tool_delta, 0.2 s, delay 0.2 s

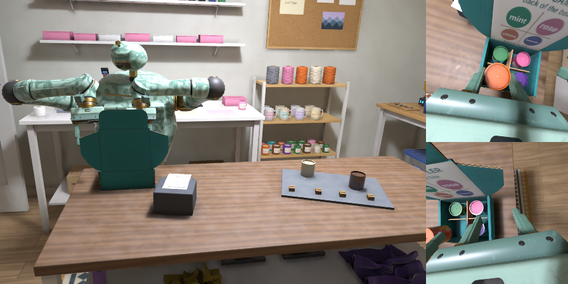R -424 370 1106, 17 86 -48, -95 1 -31, 67. L -259 384 1175, 8 84 -54, -99 -1 -17, 51. Base. Camera 528, 1 31 95, 100 -2 0

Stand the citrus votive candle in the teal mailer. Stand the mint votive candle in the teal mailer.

R489541488502498496500 L498511500501500499498 B500500500
